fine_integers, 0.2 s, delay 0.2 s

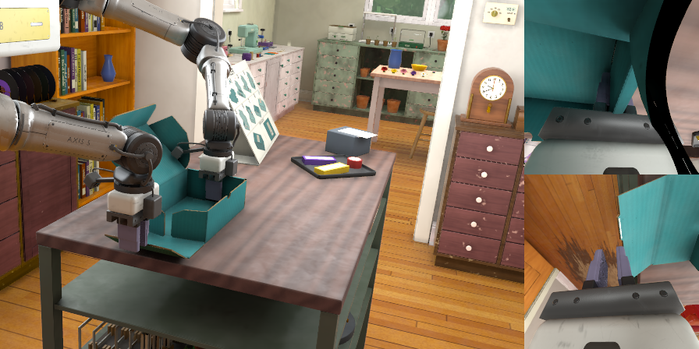R 486 -202 916, 0 0 -100, 2 100 0, 18. L 491 188 884, 0 0 -100, 2 100 0, 9. Base. Camera 967 -1057 1371, -26 91 -31, 95 30 8
48607,-20167,91607,-277,-31374,-3,1751,49138,18789,88438,276,31415,1,924,0,0,0

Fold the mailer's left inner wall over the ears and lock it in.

48404,-21181,88406,-277,-31375,-73,1804,48884,18812,88017,309,31434,16,764,2,-4,0
